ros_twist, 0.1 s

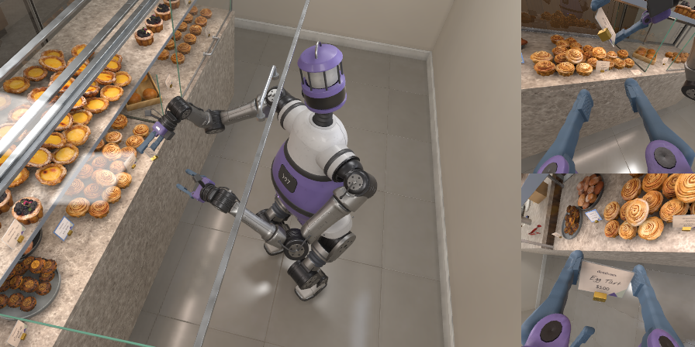R 623 -322 251, 76 4 -65, -57 -43 -70, 71. L 545 -152 196, 30 -92 -24, -81 -38 45, 50. Camera 877 792 1426, -38 -52 -77, -85 53 6

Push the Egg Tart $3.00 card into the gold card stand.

right_twist: {linear: {x: 0.049, y: -0.121, z: 0.179}, angular: {x: -1.29, y: 0.10, z: -0.43}}
right_gripper: {position: 0.062}
left_twist: {linear: {x: 0.000, y: 0.000, z: 0.000}, angular: {x: 0.00, y: 0.00, z: 0.00}}
left_gripper: {position: 0.050}
